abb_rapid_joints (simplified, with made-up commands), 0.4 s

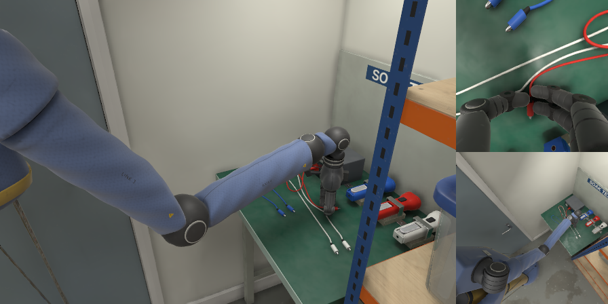R joints 27 12 17 70 18 -99 -57, 827 -562 2, 0 0 -100, 95 33 0, 2, tips 0 -15 158, 15 7 160, -15 12 160. Torso joints 918. Base. Camera -77 -792 748, 71 49 -50, 54 -84 -5
MoveAbsJ [26.7,11.7,16.5,69.8,17.7,-98.6,-56.6], v10, fine, tool0;
g_MoveTo 2.4;
Set_thumb [0.0,-15.3,158.4];
Set_index [15.2,6.9,159.9];
Set_middle [-15.2,12.3,159.7];
Set_torso [917.9];
Set_base [0.0,0.0,0.0];

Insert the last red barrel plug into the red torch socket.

MoveAbsJ [26.5,11.9,16.3,71.1,17.6,-99.6,-56.5], v30, fine, tool0;
g_MoveTo 0.0;
Set_thumb [0.0,-12.1,156.9];
Set_index [15.2,4.7,158.7];
Set_middle [-15.2,9.8,158.4];
Set_base [-0.1,0.0,0.0];
